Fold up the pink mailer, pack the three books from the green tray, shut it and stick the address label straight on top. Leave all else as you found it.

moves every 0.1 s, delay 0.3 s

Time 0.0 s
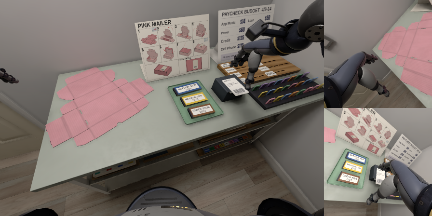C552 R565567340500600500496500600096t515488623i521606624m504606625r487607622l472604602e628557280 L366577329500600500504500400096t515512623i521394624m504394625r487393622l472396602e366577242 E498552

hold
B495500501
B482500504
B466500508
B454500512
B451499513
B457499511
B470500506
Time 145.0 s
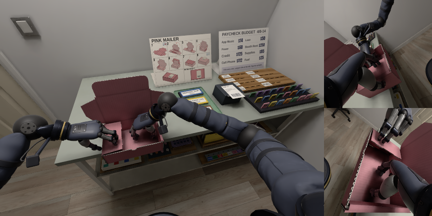C544 R480626334501600501400501499051t515513624i524581625m506577625r490540566l479539560e576596314 L447611315532594509409534475052t515487625i524420626m506419625r490460566l478461559e379600240 E488545

L501507503496500516500t501486498i499507499m500506499r500500498l501500499
Ri501510500m500503501 L500506503496500515500t502476496i499511498m500511498r500500497l501500497
L501506503496500514500t502476495i499511498r500500497
Ri501510501 L501508502496500514500t502476495i500510499m500512498r500500497l501500497
Ri501510501m500505501 L501510502495500515500t501475494i500508499m500510498r500500497
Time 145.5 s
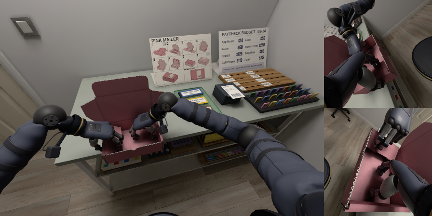C544 R480627334501600501400501499052t515513624i524582625m506578625r490540566l479539560e576596313 L448617316499600500404499474046t515483624i523423625m506421625r490460565l479461559e380597253 E488545

Ri501510501 L501511502495500515500t502474493i500507499m499509498r500500497l500500498
L501513502495500515500i500506499m499508499r500500497l500500498
Ri501509501m501505501 L500512502497500511500t503474492i500505499m500506499r500500497l500499498
Ri501509502m501505502 L500509502498501505500t503473491i499506499m500506499r500499498l500499498
Rm501505502 L498509502t503470490
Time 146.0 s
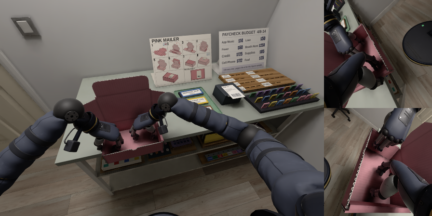C544 R480627334501600501400501499052t515513624i524581625m506579625r490540566l479539560e576596314 L447620315471595493408470474024t515474623i523435624m506435622r490460561l479461555e385594264 E488545

Lt503471490m500507499r499499499l500499499
Ri502508500 Lt503473491i499507498r499499498l500499499
Ri502508500 L499509502t502476492i499506498
Lt502479494i500504499m500505499r500499499l500499499
Ri502507500 L498509502t502480494i500503499r500499499
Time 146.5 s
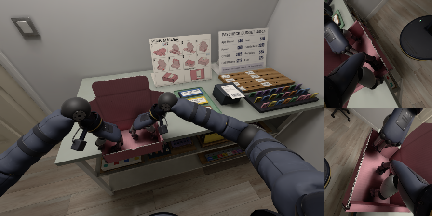C544 R480626335501600501400501499053t515513624i523582626m507581626r490540566l479539560e576596314 L446620316464593492410464475022t515473623i523437624m506436622r490459558l479459552e386593267 E488545

L497510501t502481495m500503500
Rm500503501 L495510501499500500500t503470490i499508498m499508498r500499499
Ri502506501m499503501 L494509500499500499500t503468488i499509497m499510497
L493508500499500498500i499510497
L492508500499500498500
Ri502505501 L492507500500500494500m500511497
R502521499 L491505500502500489500
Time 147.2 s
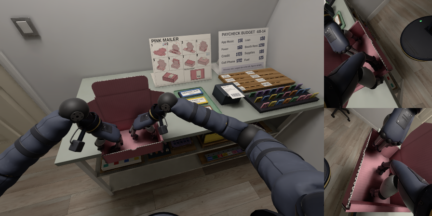C544 R480627334501600501400501499053t515513624i524582625m507581625r490540566l479539560e576596314 L446620315466594493410466475021t515472623i523436624m506435622r490458556l478458551e385593266 E488545

Rm499502501 L490504500503500485500t503474490i498511497m500512496
Ri502505501 L491503500503500483500t503475490i498515496m499516494
L494502500502500487500t503478492i498517495m499517494
Ri502505501 L497502501501500494500
Lt503481492i498515494m500515494
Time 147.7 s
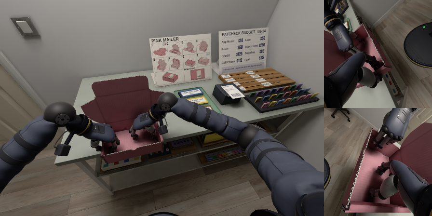C544 R480626334501600501400501499053t515513624i524581625m506581625r490540566l479539560e576596313 L444620314482598496405481474012t515463621i523436624m506436623r490457556l478458551e380594257 E488545

L498503502t503480491i498516494m500515493
Ri501505501 Lt503479491m499515493
Rm500502502 L499504502499500501500t502484494i499510496m498511495
L500505502498500504500t502488496i499508497m499509496
L499509502498500504500t502491498m500508497
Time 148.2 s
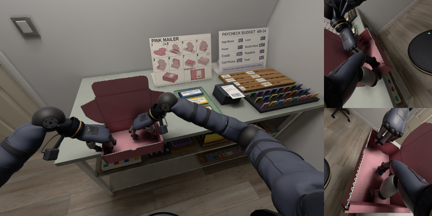C544 R480626334501600501400501499053t515513624i524581625m506581625r490540566l479539560e576596313 L443620314493600499404493473004t515460621i523441624m507441623r490457556l478458551e378594251 E488545

Rm501502501 L499514502t502493498
Ri501505501 L498518501499500501500t501493498i499506498m499506497r500499500
Rm501501501 L496520501i499503499m500504499
Ri501504501 L495522501t501490497i500500501m500500501
Rm501500501 L494525500
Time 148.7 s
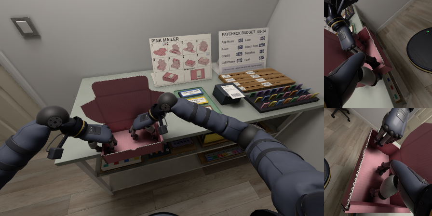C544 R479627334501600501400501499053t515513624i524581626m506581625r490540566l479539560e576596314 L443621314489599498404489474005t516463623i523443623m506443622r490457556l478458551e379595253 E488545

L493525500
Ri501502500m501499501 L493526500t500489497
Rm501498501
Lt500489496
Ri501501501 Lt500489496
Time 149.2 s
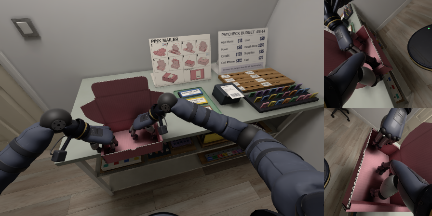C544 R479627335501600501400501499054t515513624i524582626m506582626r490540566l479539560e575596314 L443623316487599501404487474007t516465624i523443624m506444623r490457552l478458551e379595254 E488545

Rm502497501
Ri501501501 Li500499500
hold
Ri501500501 Lt500483494i500503499m500502499r499500505
L492524499t501475490i499507497m500506497
hold
Ri501500500m500498500 L492525499t502473489i499506497m499506497r500499505
Li499506498m499506498
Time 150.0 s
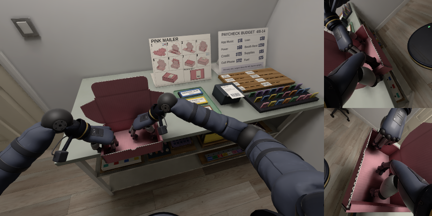C544 R479627335500600502400500499053t515513624i524581626m507581625r490540566l479539560e575596314 L443624316485599502404486474007t517466624i523443624m506444622r490457551l478458551e379596254 E488545

hold
Ri501499501m500497501
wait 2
Rm500498501 L492524499t501485495i499503499m500503499r500500502
Ri501499501 Lt500499500i500501500m500501500r500500501
L492523499t500501500i500499500m500499500
Rm499498501 L491521498m500499500r500500501
L491512498496498494500t500499499i500497500m500497500r500500501
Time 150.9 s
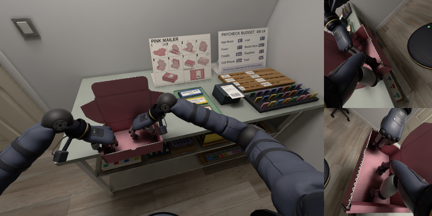C544 R479627335501600502400501499052t515513624i523581625m507580625r490540566l479539560e575596314 L444624316485599502404486475004t517466624i522446623m506446622r490458551l478458551e379596254 E488545

Ri502498501 L492504498497499492500t500500499i500496500m500496500r500500503
L493497499498499491500t500505500i501492502m500491502r500500506l501502502
L494490500500498491500t499504500i501493502m500492502r500502511l500501502
L496482501501498490500t499508500i501489501m501489502r500502514l501502505
Rm499501501 L499476502502499489500t499505500m501492501r500501507l500500504
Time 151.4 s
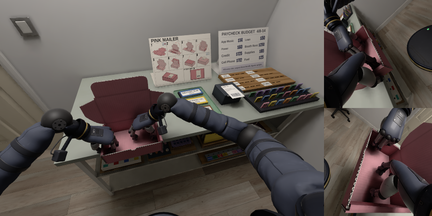C544 R479626334500600501400500499052t515513624i523580625m507580625r490540566l479539560e575596313 L444623315488599500404489475011t516470624i522443623m506444622r490458550l478458551e379596253 E488545

Rm500503501 L501470503i500494500r500500505l501501502
R505521499499500493500i502502501 L501466503500499496500t500503501i500495501m500496501l500500502
Rm500503501 L490471503498496493500t500508501i500491501m500491501
Ri501502501m500504501 L477480503497492488500t500507500
L470485502497490485500m500495500l500500502
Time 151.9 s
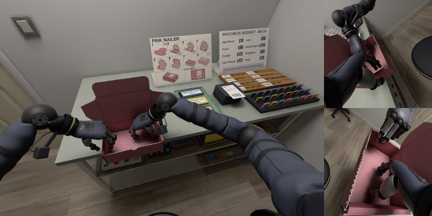C544 R479626334501600501400501499050t515513624i524578625m506577625r490540566l479539560e576596313 L444614314502600502403503474031t515477624i524431625m506431625r490460564l478460556e377593250 E488545

Ri501502501m499504501 L470486503497490484500
L475487505497491485500
L480488507496491485500l501501501
Rm500504501 L485488508495491485500
Rm500504501 L488488510495491485500
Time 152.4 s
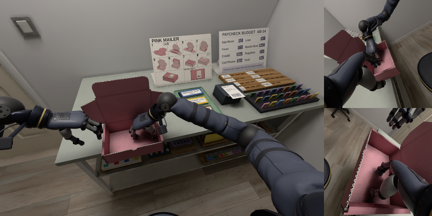C544 R480626334501600501400501499051t515513624i524580625m506579625r490540566l479539560e576596314 L435599315524597500411522461048t515485624i524422626m506422625r490460566l478460559e373589242 E488545

L492489512496491484500
Rm500505501 L495490512496491484500
Ri501502501 L496490512495491485500
L497490513495492485500
L498490514495492484500e503506498
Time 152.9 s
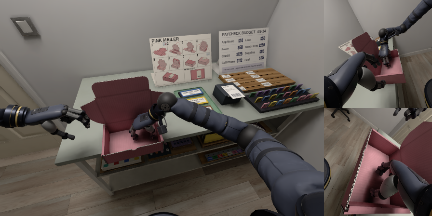C544 R480626334501600501400501499051t515513624i524580625m506579625r490540566l479539560e576596314 L428591318550586500428542445048t515485624i524422626m506422625r490460566l479461560e372590236 E488545

Rm500505501 L498490513495491484500
L498490513495491485500
L498490513496492485500
L498490513496492484500
Rm500505501 L498491512495491484500
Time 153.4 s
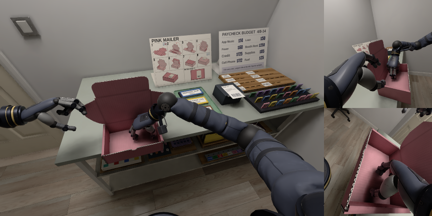C544 R480626334501600500400501499052t515513624i524580625m506580625r490540566l479539560e576596313 L428584324573568503452554431048t515485624i524422626m506422625r490460566l479461560e373594235 E488545

L498491513495491485500
Ri500502500 L499491513495492484500
Rm500505501 L499490513496492484500
L499490512496491485500
Ri500502501 L499490512495491485500
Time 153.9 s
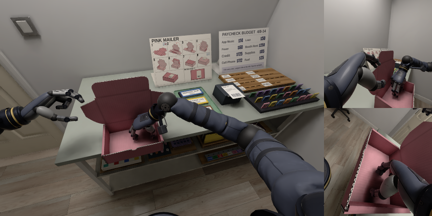C544 R480626334501600500400501499052t515513624i524580625m506580625r490540566l479539560e576596313 L428578329587548510477558422048t515485624i524422626m506422625r490460566l479461560e376599233 E488545

Ri500502502 L499491512495491484500
Rm501505502 L500490513495491484500
L500491512496492485500
Rm501505502 L500495508498495491500
Rm501505502
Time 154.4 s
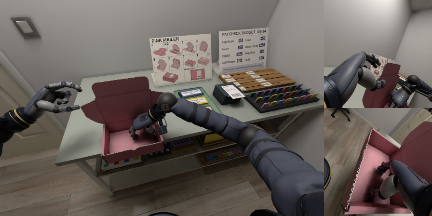C544 R480627334501600501400501499052t515513624i524580625m506580624r490540566l479539560e576596313 L428569336595520524510553416048t515485624i524422626m506422625r490460566l479461560e380603232 E488545

hold
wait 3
L499503503
hold
hold
hold
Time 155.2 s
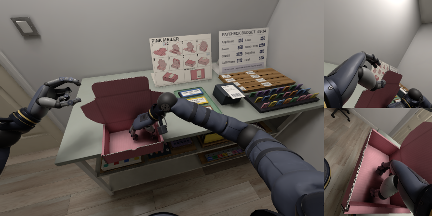C544 R480626334501600501400501499052t515513624i524580625m506581625r490540566l479539560e576596313 L428566339595508530523548415048t515485624i524422626m506422625r490460566l479461560e381605231 E488545

L510502510497500499500e496493506
L520502517496500499500e494490513
Rm501505502 L523502516497500499500
L522502511
L521502508
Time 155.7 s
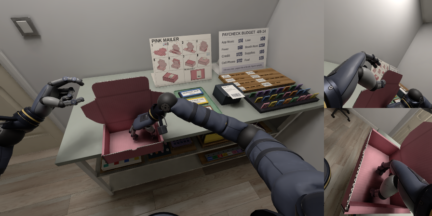C544 R480627334501600501400501499052t515513624i524580625m506581625r490540566l479539560e576596314 L431567341595508530523545414048t515485624i524422626m506422625r490460566l479461560e381605232 E488545

L519502508
L512502506
hold
hold
Lt500496500i500505500m500504500
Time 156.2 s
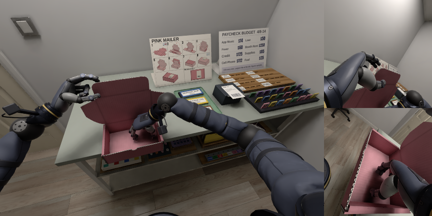C544 R480627334501600501400501499052t515513624i524580625m506581625r490540566l479539560e576596313 L443566345595508530524544413048t515485624i524422626m506422625r490460566l479461560e380602239 E488545

Ri500503501 Lt500495500m500505500
Li500505500m500505500
Lt500496500i500506500m500505500
Lt500496500i500506500m500505500
Li500506500m500505500
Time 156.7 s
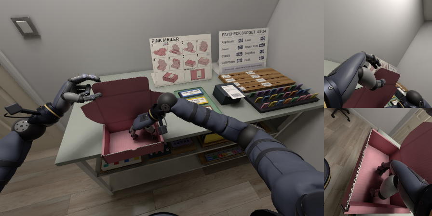C544 R480627334501600501400501499052t515513624i524580625m506580625r490540566l479539560e576596313 L443567345595508530524544413042t515482624i524425626m506425625r490460566l479461560e380602239 E488545

Lt500496500i500506500m500505500
Lt500496500i500506500m500505500
Lt500496500i500506500m500505500
Lt500496500i500506500m500505500
Lt500496500i500506500m500505500
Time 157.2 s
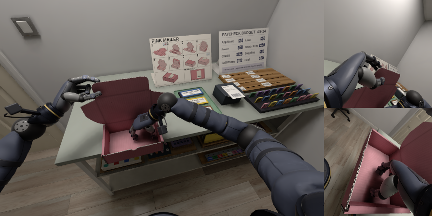C544 R480627334501600501400501499052t515513624i524580626m506581625r490540566l479539560e576596313 L443567345595508530524544413028t515477624i524434626m506433625r490460566l479461560e380602239 E488545

Lt500495500i500506500m500506500
Lt500495500i500506500m500506500
Lt500495500i500507500m500506500
Lt500495500m500506500
Ri499503500 Lt500496499i499504498m500502499
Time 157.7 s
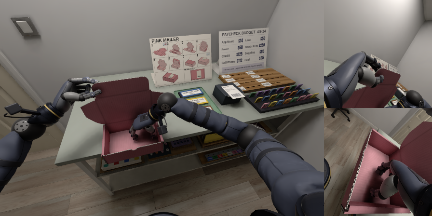C544 R480627334501600501400501499052t515513624i524580626m506581625r490540566l479539560e576596313 L443567345595508530524544413012t515470624i524444626m506442626r490460566l479461560e380602239 E488545

Lt501488496i498507497m499504497r500500498l500499498
Lt501480492i497511495m499507495r500500497l501500497
Rm502504502 L499501503501500500500t502478491i497512494m499507495l501500497
L500501500507500502500i496514494m500506497r500500497l501500497
L500501497513500504500m500503499r500500497
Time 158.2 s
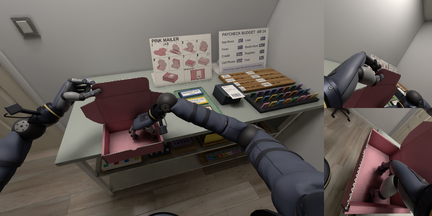C544 R480627334501600501400501499052t515513624i524580625m506581625r490540566l479539560e576596313 L443567345595508530524544413004t516467624i524447626m506448624r490460565l479461559e380602239 E488545

Ri499503501 L500502495516500504500r500500497l500500498
L501502496517500504500t501481493i498516494r500500497l500500498
L500504497517500504500
L499506499517500505500t500480492i497517493r500499497l500499498
L500509502517500505500
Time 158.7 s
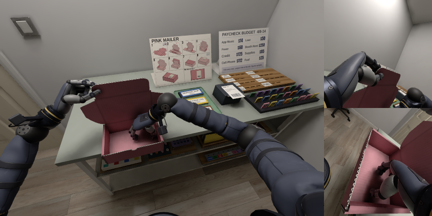C544 R479627334501600501400501499052t515513624i524581625m506581625r490540566l479539560e576596313 L444567342595507532521561423000t517464623i522446626m506454621r491460560l479461555e388611239 E488545

Ri499503502 L499513503517500505500t495479492i494516493m500501500l500499498e528514510
L499517504517500505500t494481493i493518493r499499499
L499520505516500505500t492484494i492519493l500499499
Rm501503502 L498522506516500505500i492522492m500502499r499498499
L498523506516500505500t490490496i494524491m499505497
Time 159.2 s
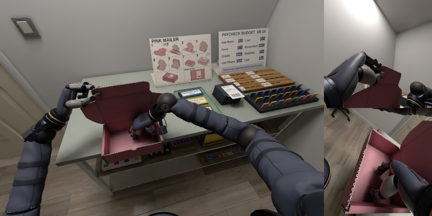C544 R479627334501600501400501499053t515513624i523581626m507581625r490540566l479539560e576596314 L444569341594504534515583447000t523461623i528442627m505456620r491459557l479460552e405623244 E488545

Ri501502500 L498523507515501506500t494488495i495522492m499505497
Rm501502501 L499522506515501506500t495486494i493518494m499508496
Rm500502501 L499521506515500505500i496515494m501512493
L499519505516500505500i496514495m500515492
L500518505515501506500
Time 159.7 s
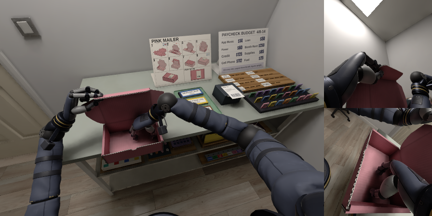C544 R479627334501600501400501499053t515513624i523580626m507581626r490540566l479539560e576596314 L444576342594502535508597476000t522457622i525444627m504447625r490458556l478459551e416626250 E488545

L499519505513501505500t499483492i497509496m495516491
L499516505507501502500t498484493i495514494m496512494
L500513504499501500500t498488495i497509497m497510496
Rm499501502 L501505497490501497500t500496499i500503499m500504499l500501500e497507484
Ri502502501 L503497491482501495500t501500500i502499501m501500500l500500501
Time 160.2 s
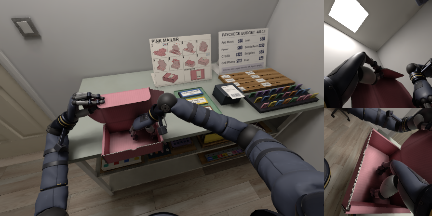C544 R479627334501600501400501499053t515513624i523581625m507581625r490540566l479539560e576596314 L444580342593499536498600507000t519459623i524448626m508445626r490457556l478457551e420624258 E488545

L502493492479501493500t501502500i501497501m502498499l501500500
Ri502503501 L500492497479501493500t501503500i500495501m501497499
L499492499480500493500t500504500i500496500m501496499
L497492499481500494500t498513501i499484499m499489500r500501502l501502502
Ri502504500 L487493496484500495500t497513501i499480497m499488500r500502506l500501503
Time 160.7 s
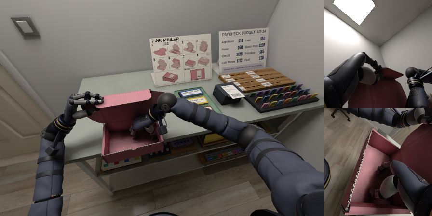C544 R479626334501600501400501499052t515513624i523579625m507580625r490540566l479539560e576596314 L445577338594502535504599485003t519461623i525445627m510443626r490457556l478457552e418626250 E488545

L477495494488500496500t497509501i499484497m498492500r500501504l501502505
L471498492491500497500t497504500i500496498m498497500l500501503e478493484
Ri503504501m498502502 L470499493494500500500i500502500m498499500r500500502
L474503497495501506500l500500502
Rm498503502 L480505502494502513500m499500500r500500502
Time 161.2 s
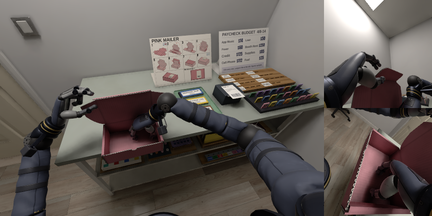C544 R479627334501600501400501499052t515513624i523580625m507580625r490540566l479539560e576596314 L438573334594503534512590458032t517475624i524426625m508430625r490459561l479460555e411626241 E488545

L482506505494502516500i500501500r500500502
L483507506494502517500r500500502l500500501
Ri503505501 L483507505494502517500r500500502
L483506505494502517500
L483507505494502517500r500501501l501501501
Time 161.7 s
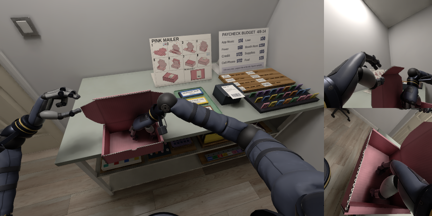C544 R479627334501600501400501499052t515513624i524580625m506580625r490540566l479539560e576596313 L426575332592524531495586449031t515476624i524430625m506430625r490459564l478460558e396618237 E488545

L483507506494502516500r500501501
L483507506494502516500e479473506
L485506505495502516500
L490504504497501510500
Ri502505502
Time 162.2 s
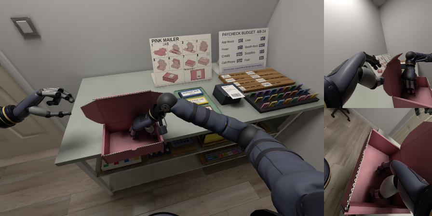C544 R479627334501600501400501499052t515513624i524580625m506580625r490540566l479539560e576596313 L418578333582551524470576442031t515476624i524430625m506430625r490460566l479461559e383605240 E488545

hold
R504521499
L499503503500500501500
L498507510502501507500
Rm500502501 L498512517504502513500
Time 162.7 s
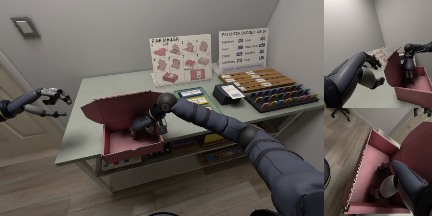C544 R479627334501600501400501499052t515513624i524580626m506581626r490540566l479539560e576596313 L414580334574564520458567439031t515476624i524430625m506430625r490460566l479461559e378599242 E488545

L499514520505503516500
Ri502506500 L499515520506503517500
Rm500502501 L499515520506502517500
L501515518506502516500
L510515512505502513500
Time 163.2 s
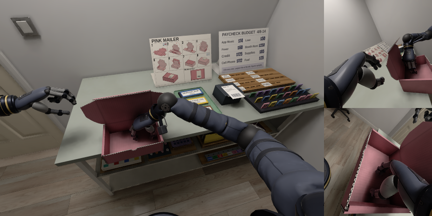C544 R479627334501600501400501499052t515513624i524580626m506581626r490540566l479539560e576596313 L413585340561576522443562445031t515476624i524430625m506430625r490460566l479461559e378596247 E488545

Ri501505500 L519515504503501510500
L522512493502500506500
L519508483
Rm501501502 L513506477500500499500
L508505475
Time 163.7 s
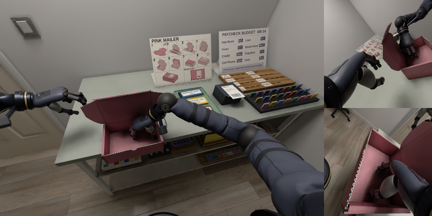C544 R479627334501600501400501499052t515513624i524580625m506581625r490540566l479539560e576596313 L418593345542586528428550452031t515476624i524430625m506430625r490460566l479461559e379595252 E488545

Ri500505501 L510507476501500498500e494503470
L515510479501498497500i500500501
L521511485502495496500i500500501
Ri500506502 L526511491502493496500
L529511497502489496500i501497501
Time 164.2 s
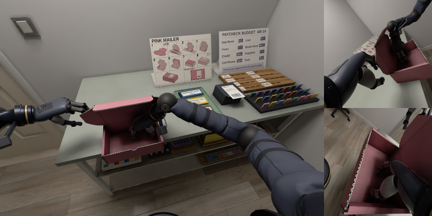C544 R480627334501600501400501499052t515513624i524580625m506581625r490540566l479539560e576596313 L425595332542585530429552452030t515476624i523431625m506430625r490460566l479461559e377598239 E488545

L530510502502486496500i502495501
Ri500507501 L530506508503484497500i502494501
L529503513503485497500
Ri500508501 L518500512502490498500i500499500m501494502
L504500506500497499500i499501500m501494502
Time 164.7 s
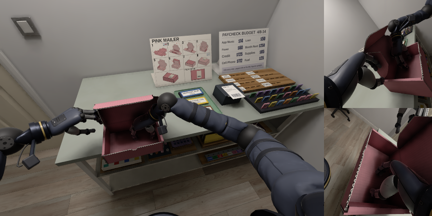C544 R480627334501600501400501499051t515513624i524579626m506580626r490540566l479539560e577596314 L438599329541581542444559442028t515476624i524431626m506435624r490460566l479461559e379602227 E488545

L489501498499504501500m501494501
R504518498 L478501493498509502500
R506502495499499493500 L472499494497511503500
R508484490i500506500 L471498498496512503500
R510466486500497496500i500501499m501498500 L470495502496513504500m499500500
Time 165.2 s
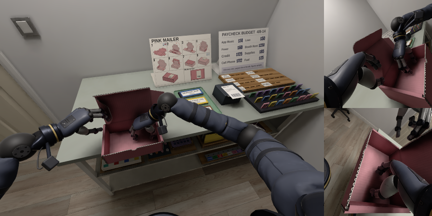C544 R480627334501600501400501499053t515513624i524581626m506581626r490540566l479539560e576596313 L441599330539579547449561439032t515476624i524430626m507429626r490460566l479461559e380604227 E488545

R513456484500495498500i500495499m500498499 L472492501496511505500m499502500
R518460487500492499500i500494499 L483494488494503507500
R523467494500490500500 L497498474491494509500m500502500
R531480500499487502500 L511502470490491510500
R535493504499485503500t500504500i500496500m500495499 L521504473490491511500
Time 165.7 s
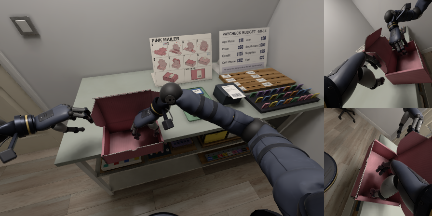C544 R485612327506600500400506493054t515513624i524583626m507581626r490540566l479539560e579591315 L427596327541585533433552447032t515476624i523430626m506428625r490460566l479461559e375596228 E488545

R524506505499490502500t500505500i500495500m500494499 L528507478489492511500
R509514504i500495500 L533508483489493510500t500505501i500496500m500496500
R501517501499499500500t500504500i500495500m500496500 L535510489489493509500t500511501i500490500m500490500
R500516500499500501500t500507500i500492500m500493500 L537509496488492509500t500510500
R501515500t500511500i500490500m500491500 L540508509489492509500
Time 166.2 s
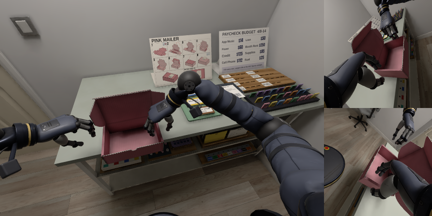C544 R499607328502600501404503474045t515516624i524577625m507576625r490540566l479539560e588586313 L435599312518596520435527429031t515476624i523430626m506430625r490460566l479461559e367582222 E488545

R502513501i500496500m500495500 L543507522490494508500
R501513501t500503500i500496500m500496500 L542510528490494507500
R500511500t500506500i500496500m500496500e503501498 L537515527491495507500
R500508499501500499500t500508500m500496500 L522527523495497505500
R501505500501500498500t500504500i500495500m500495500 L507539518
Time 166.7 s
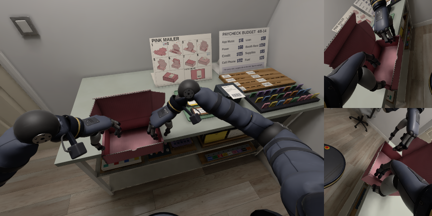C544 R499615328502600500404502474024t515527624i524567625m507567625r490540566l479539560e590590310 L455604316502600502442502418051t515487624i523420626m506420626r490460566l479461559e379594253 E488545

R500503500501500498500t500504500i500495500m500495500 L498544515500499500500
R500503500501500498500t500504500i500495500m500495500 L495541513
R500503500500500498500i500495500m500495500 L497531508
Rt500504500i500495500m499500500 L499522503
R501502500500500499500t500506498i499497499m499497499 L500518500
